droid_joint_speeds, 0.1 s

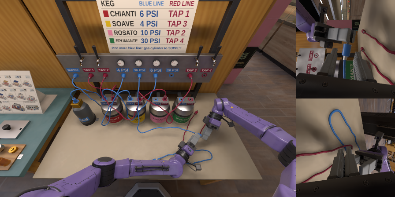R joints 61 59 99 76 70 125 80, 409 -328 92, -59 39 -70, -71 16 69, 7. L joints 31 -6 86 70 -89 53 -4, 406 -274 97, 73 -68 3, 16 12 -98, 38. Torso joints 764. Base. Head 1 48. Camera 129 0 739, 67 1 -74, 1 -100 0

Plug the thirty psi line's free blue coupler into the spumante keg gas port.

[0.00, 0.00, 0.00, -0.01, 0.00, 0.00, -0.01, 1.00, 0.04, -0.10, 0.00, -0.15, 0.01, -0.03, 0.07, 0.59, 0.000, 0.000, 0.000, 0.00, 0.00, 0.00]
